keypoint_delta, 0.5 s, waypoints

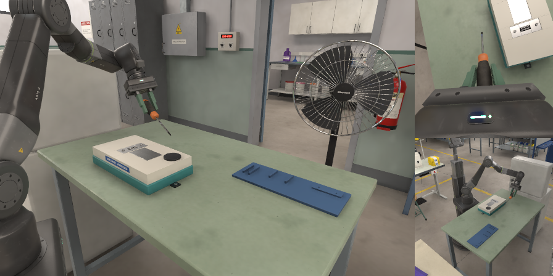R -214 226 964, 39 85 -36, -78 10 -62, 32. Base. Camera 371, 0 33 94, 100 -1 0

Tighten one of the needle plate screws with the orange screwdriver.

R531402383412536569456531618
